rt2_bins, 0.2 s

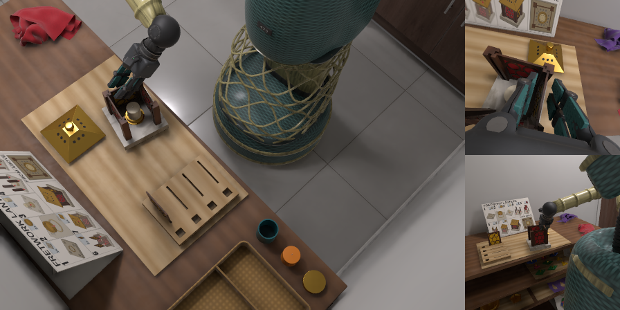R 694 -149 139, 63 -21 -75, -31 -95 1, 30. Camera 1115 534 1506, -32 -21 -92, -65 76 6

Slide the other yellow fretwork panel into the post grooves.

0 127 131 149 128 128 135 187
